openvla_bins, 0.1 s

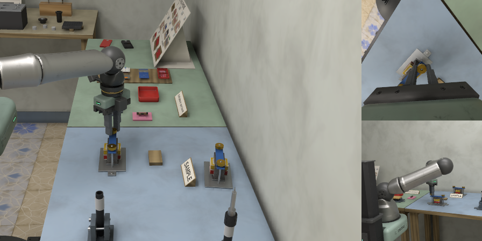R -208 26 1367, -6 88 46, 59 -35 73, 23. Base. Camera 746, 6 -89 -46

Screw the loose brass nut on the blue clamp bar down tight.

128 128 128 125 163 146 1 128 128 128
